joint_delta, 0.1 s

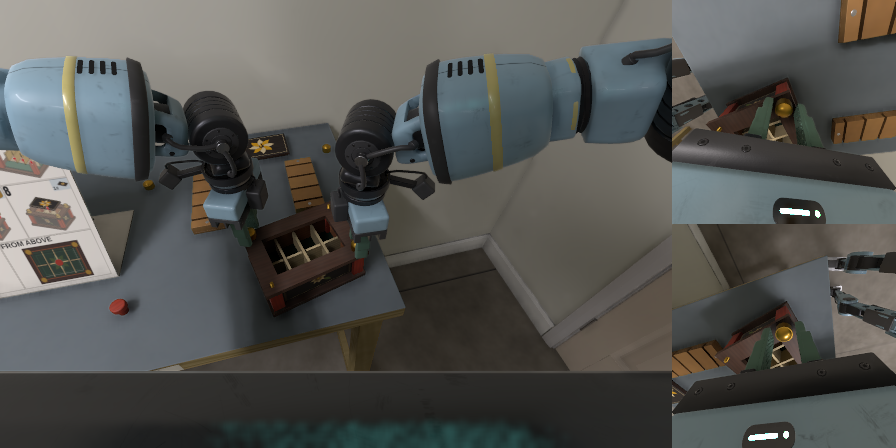R joints 110 15 -115 96 -80 68 156, 426 -39 97, 0 0 -100, -98 -18 0, 31. L joints 110 31 -117 100 -83 69 -33, 452 153 96, 0 0 -100, 99 -14 0, 31. Torso joints 515. Base. Head 0 50. Camera 92 0 541, 64 0 -77, 0 -100 0

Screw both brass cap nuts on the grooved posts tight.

R498499502498499502475506 L500499500499501500520506 B500500500 E501500
